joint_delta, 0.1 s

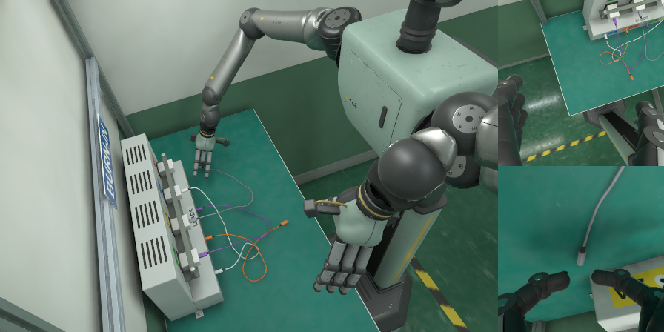R joints 67 67 -110 86 -29 -14 32, 524 -480 50, 34 -4 -94, 28 96 7, 22, tips 0 -21 128, 23 102 129, 0 19 130, -23 100 131. L joints 10 120 30 141 -65 36 -127, 380 268 546, 32 -17 -93, -36 -93 5, 126, tips 0 76 145, 23 -74 147, 0 -74 147, -23 -74 147. Torso joints 891. Base. Camera 555 506 1110, -15 -63 -76, -94 33 -10

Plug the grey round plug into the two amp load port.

R476476499467524507497501t500500500i500500500m500501500r500503497 L502499500502499501501500 B500500500
